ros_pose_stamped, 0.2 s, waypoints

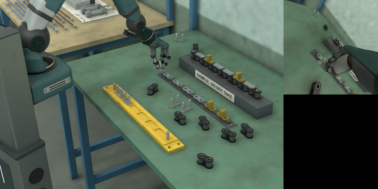R 546 -128 93, -5 -6 -100, 98 -19 -4, 1, tips 15 37 125, 21 54 126, 4 53 126. Base. Camera -712 -1304 950, 60 62 -50, 70 -72 -5
pose: {position: {x: 0.5463, y: -0.1282, z: 0.0932}, orientation: {x: 0.769, y: 0.638, z: -0.037, w: 0.007}}
gripper: {position: 0.0013}
thumb: {thumb_x: 0.0152, thumb_y: 0.0368, thumb_z: 0.1248}
index: {index_x: 0.0211, index_y: 0.0537, index_z: 0.1255}
middle: {middle_x: 0.0039, middle_y: 0.0525, middle_z: 0.1260}
base: {forward: 0.0000, left: 0.0000, turn_left: 0.000}

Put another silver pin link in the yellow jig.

pose: {position: {x: 0.5088, y: -0.1705, z: 0.0991}, orientation: {x: 0.796, y: 0.604, z: -0.047, w: 0.008}}
gripper: {position: 0.0000}
thumb: {thumb_x: 0.0154, thumb_y: 0.0423, thumb_z: 0.1225}
index: {index_x: 0.0213, index_y: 0.0508, index_z: 0.1242}
middle: {middle_x: 0.0043, middle_y: 0.0494, middle_z: 0.1249}
base: {forward: 0.0005, left: 0.0000, turn_left: 0.000}
